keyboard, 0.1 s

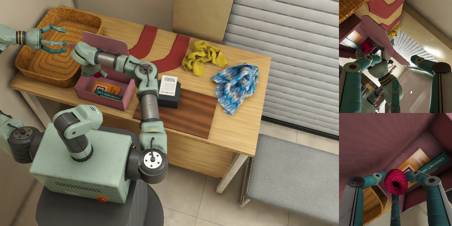R -307 1193 886, 3 94 33, -1 33 -94, 47, tips 0 -32 146, 28 16 145, -27 15 146. L -436 1044 937, 94 28 17, -6 -36 93, 77, tips 0 47 146, 40 -23 147, -40 -23 147. Base. Camera 2128, 3 87 49, 100 -4 0

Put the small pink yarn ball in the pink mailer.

R> f17 w1 x15
